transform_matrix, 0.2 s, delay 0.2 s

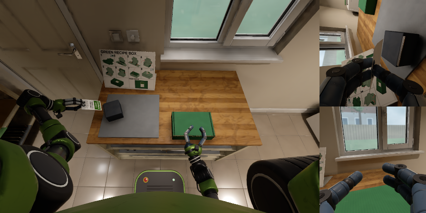R 374 -204 1029, 96 -26 13, -26 -96 4, 33, tips 0 -26 145, 12 24 146, -12 24 146. L 528 470 1038, 31 -87 -38, -13 36 -92, 0, tips 0 6 143, 12 -6 146, -12 -5 146. Base. Head 0 60. Camera 98 2 1756, 50 0 -87, 0 -100 0
right matrix: -0.118 -0.263 0.958 0.374 0.070 -0.964 -0.256 -0.204 0.991 0.037 0.132 1.029; gripper: 0.033; thumb: 0.000 -0.026 0.145; index: 0.012 0.024 0.146; middle: -0.012 0.024 0.146
left matrix: -0.941 -0.131 0.313 0.528 -0.340 0.360 -0.869 0.470 0.001 -0.924 -0.383 1.038; gripper: 0.000; thumb: 0.000 0.006 0.143; index: 0.012 -0.006 0.146; middle: -0.012 -0.005 0.146
base: 0.000 0.000 0.000
head: -0.001 1.046

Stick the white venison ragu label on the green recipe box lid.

right matrix: -0.118 -0.263 0.958 0.374 0.069 -0.964 -0.256 -0.203 0.991 0.036 0.132 1.029
left matrix: -0.942 -0.130 0.309 0.527 -0.335 0.354 -0.873 0.470 0.004 -0.926 -0.377 1.041; thumb: 0.000 -0.009 0.136; index: 0.012 0.010 0.138; middle: -0.012 0.011 0.138
head: -0.003 1.046
